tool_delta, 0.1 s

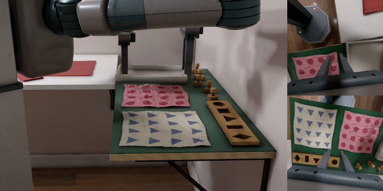R 153 309 1159, 0 100 2, -4 -2 100, 38. L -77 389 1428, 0 100 0, -2 0 100, 38. Base. Camera 466, 0 33 94, 100 -1 0

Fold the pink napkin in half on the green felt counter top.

R501508524500500500500 L494445482499500500500 B500500500
